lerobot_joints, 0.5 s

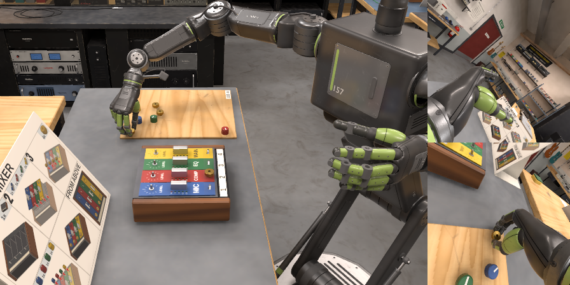R joints 87 74 -115 62 142 -46 -70, 477 -538 27, -1 2 -100, 85 53 0, 18, tips 15 30 124, 24 63 125, 6 63 125, -10 40 62, -21 40 56. L joints 21 28 19 138 43 -61 91, 469 254 419, 63 -77 9, -76 -64 -13, 96, tips 15 12 123, 21 -106 124, 4 -106 125, -13 -107 122, -28 -104 102. Torso joints 456. Base. Camera 951 600 782, -48 -68 -55, -82 57 2
{"right_j1.pos": 86.9, "right_j2.pos": 74.5, "right_j3.pos": -114.7, "right_j4.pos": 62.1, "right_j5.pos": 142.1, "right_j6.pos": -45.6, "right_j7.pos": -69.6, "right_grip.pos": 19, "right_thumb_x.pos": 15.0, "right_thumb_y.pos": 30.1, "right_thumb_z.pos": 124.0, "right_index_x.pos": 23.9, "right_index_y.pos": 62.9, "right_index_z.pos": 125.3, "right_middle_x.pos": 6.5, "right_middle_y.pos": 62.9, "right_middle_z.pos": 125.1, "right_ring_x.pos": -9.9, "right_ring_y.pos": 40.3, "right_ring_z.pos": 62.5, "right_little_x.pos": -20.9, "right_little_y.pos": 39.9, "right_little_z.pos": 56.3, "left_j1.pos": 21.5, "left_j2.pos": 27.5, "left_j3.pos": 19.2, "left_j4.pos": 137.7, "left_j5.pos": 43.1, "left_j6.pos": -61.3, "left_j7.pos": 91.5, "left_grip.pos": 100, "left_thumb_x.pos": 15.0, "left_thumb_y.pos": 12.0, "left_thumb_z.pos": 123.1, "left_index_x.pos": 21.1, "left_index_y.pos": -105.6, "left_index_z.pos": 124.2, "left_middle_x.pos": 4.0, "left_middle_y.pos": -106.2, "left_middle_z.pos": 125.3, "left_ring_x.pos": -12.6, "left_ring_y.pos": -106.9, "left_ring_z.pos": 121.5, "left_little_x.pos": -28.2, "left_little_y.pos": -104.4, "left_little_z.pos": 102.2, "t1.pos": 456.4, "forward.pos": 0.0, "left.pos": 0.0, "turn_left.pos": 0.0}

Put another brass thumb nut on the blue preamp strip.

{"right_j1.pos": 87.3, "right_j2.pos": 74.6, "right_j3.pos": -114.8, "right_j4.pos": 62.8, "right_j5.pos": 141.6, "right_j6.pos": -45.4, "right_j7.pos": -69.0, "right_grip.pos": 3, "right_thumb_x.pos": 15.8, "right_thumb_y.pos": 40.9, "right_thumb_z.pos": 121.0, "right_index_x.pos": 22.8, "right_index_y.pos": 56.7, "right_index_z.pos": 124.1, "right_middle_x.pos": 5.7, "right_middle_y.pos": 56.9, "right_middle_z.pos": 123.2, "right_ring_x.pos": -9.8, "right_ring_y.pos": 41.2, "right_ring_z.pos": 57.0, "right_little_x.pos": -21.2, "right_little_y.pos": 41.1, "right_little_z.pos": 52.3, "left_j1.pos": 21.5, "left_j2.pos": 27.5, "left_j3.pos": 19.2, "left_j4.pos": 137.7, "left_j5.pos": 43.1, "left_j6.pos": -61.3, "left_j7.pos": 91.5, "left_grip.pos": 100, "left_thumb_x.pos": 15.0, "left_thumb_y.pos": 11.9, "left_thumb_z.pos": 123.1, "left_index_x.pos": 21.1, "left_index_y.pos": -105.6, "left_index_z.pos": 124.2, "left_middle_x.pos": 4.0, "left_middle_y.pos": -106.2, "left_middle_z.pos": 125.3, "left_ring_x.pos": -12.6, "left_ring_y.pos": -106.9, "left_ring_z.pos": 121.5, "left_little_x.pos": -28.2, "left_little_y.pos": -104.4, "left_little_z.pos": 102.2, "t1.pos": 456.4, "forward.pos": 0.1, "left.pos": 0.1, "turn_left.pos": 0.0}
